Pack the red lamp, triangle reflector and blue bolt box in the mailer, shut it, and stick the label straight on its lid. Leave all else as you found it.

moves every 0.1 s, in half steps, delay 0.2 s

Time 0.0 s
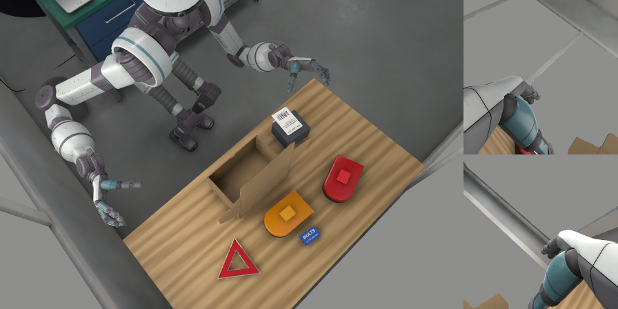C567 R397774324597500475476477406119t521486652i530630654m506630655e283806449 L560777442497491400409541499119t521513652i530370654m506370654e491873562

hold
R500498500 L500498500
R500490500e500496500 L500490500e496492494
R500480500e500490500 L500478500e491484490
R499470502e501484498 L499468502e489472491
R497464501e501476498 L497464501e490466494
R499456502e499472497 L498454499e491460490
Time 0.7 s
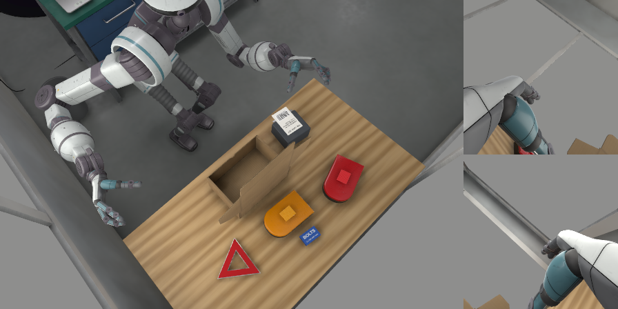C567 R397772324597500475476477406119t521486652i530630654m506630655e283804449 L560774442497491400409541499119t521513652i530370654m506370654e490870561

R500448500e499468493 L500446500e495456485
R500444500e499466493 L500442500e498456484
R500450500e499468493 L500450500e497458490
R500456500498500499500e500472496 L500456500e496458494
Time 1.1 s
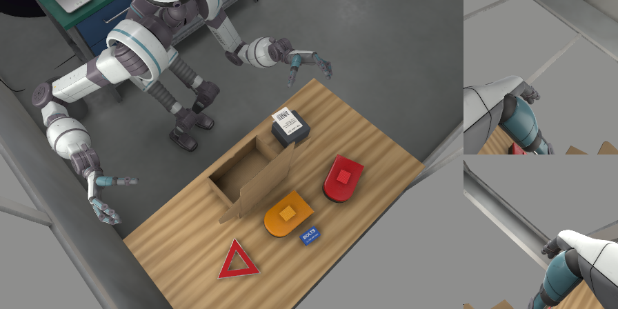C567 R396762324597500475476477406119t521486652i530630654m506630655e283798448 L560764442497491400409541499119t521513652i530370654m506370654e489861558

R500458500e502472496 L502458501e493458495
R500456500e502470496 L502456501498500499500e493458495
R500454500e502470494 L500454500e496458494
R500456500e502472494 L500458500e495458496
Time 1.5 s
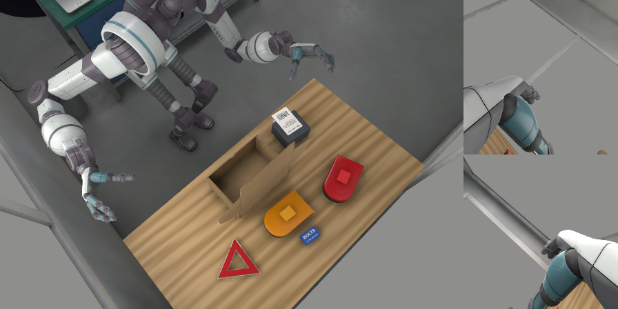C567 R396752324597499475476476406119t521486652i530630654m506630655e283792447 L560754442497491400409542499119t521513652i530370654m506370654e488852557

R500456500e502470494 L500456500e498458495
R500458500e502470496 L500458500e498458495
R500458500e502472496 L500456500e498458495
R500456500e502472494 L500454500e499458493
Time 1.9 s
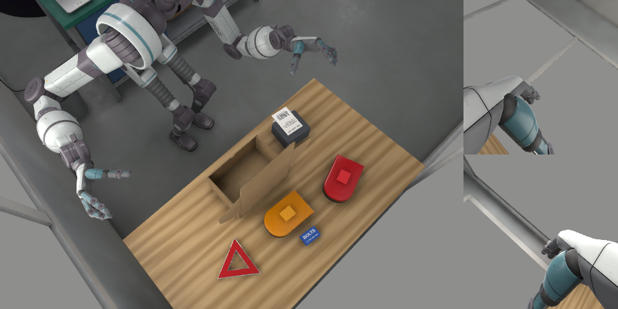C567 R396743324597499476476476406119t521486652i530630654m506630655e283786446 L560745442497490401409542499119t521513652i530370654m506370654e488844556

R500454500e502472494 L500454500e498458495
R500456500e503472497 L500458500e497458497
R500456500e504472495 L500456500e497456497
R500458500e503472497 L500456500501500498500e494456498
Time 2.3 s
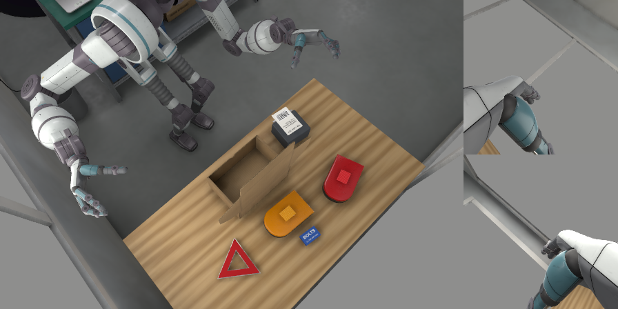C567 R396734324597499476476476406119t521486652i530630654m506630655e284780445 L560735442497490401409542499119t521513652i530370654m506370654e487835555

R500456500e503472497 L500454500e494454498
R500452500e506474496 L500454500e494452498
R500452500e506474496 L500454500e494452500
R498454499e506474496 L498452499e494450500
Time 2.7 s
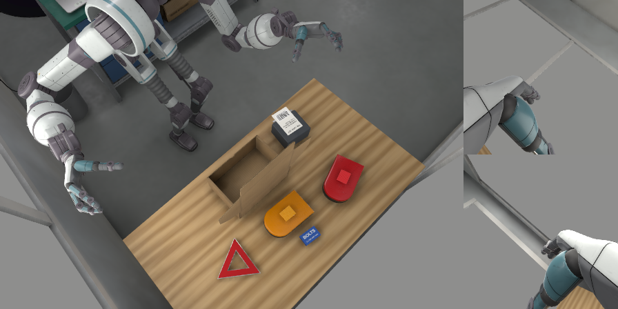C567 R396725324597499476476476406119t521486652i530630654m506630655e285774444 L560726442497490401410543499119t521513652i530370654m506370654e487826554

R498456499501500498500e505474498 L498454499e493450501
R500456500e508476497 L498454499e493450501
R500456500e509478495 L500456500e492450503
R500456500e510482496 L500458500e490448503
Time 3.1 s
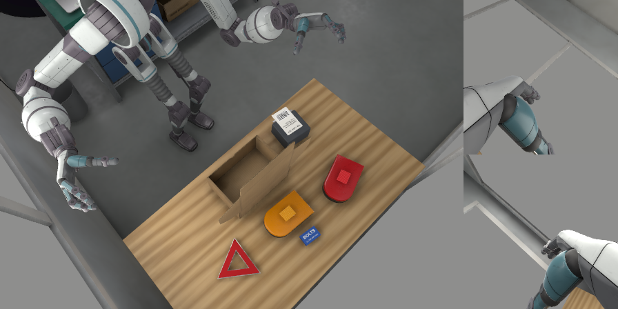C567 R396715324597498476476477406119t521486652i530630654m506630655e286769443 L560717442497490401410543499119t521513652i530370654m506370654e485816554

R500464500499500502500e512484496 L502466501e485448509
R500474500e514486502 L502476501e482448517
R500482500501500503500e513494501 L503488499501500503500e484464513
R502492501e512504498 L501500498e488484504
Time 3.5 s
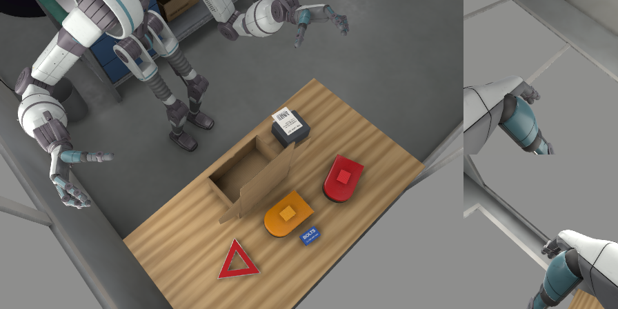C567 R396707324597499476476476406119t521486652i530630654m506630655e289766443 L560709442497490401410543499119t521513652i530370654m506370654e483805556

R503502499e509508499 L501508498e494500498
R501500498e505506498 L500498500
Re501500498 L500492500
hold
